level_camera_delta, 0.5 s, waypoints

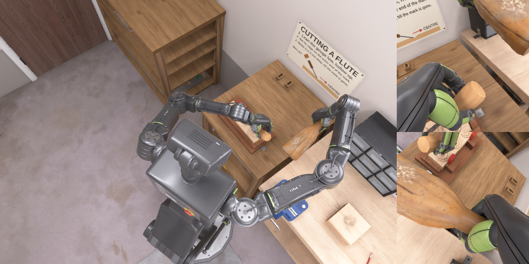R 522 1185 551, 23 91 -34, -59 41 70, 0, tips 14 46 121, 21 47 124, 4 46 123, -12 47 122, -28 49 109. L 288 1271 569, 22 92 -33, -88 5 -46, 32, tips 15 -22 124, 20 -69 126, 4 -68 125, -12 -64 121, -27 -64 109. Base. Camera 2278, -2 91 42, 100 2 0

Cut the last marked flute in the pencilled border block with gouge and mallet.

R499499500499501501500t511533480i496466475m501491494r500501500l500500500 L506516510497489501485t501463486i500523493m500511496r501505498l500500500 B500500500
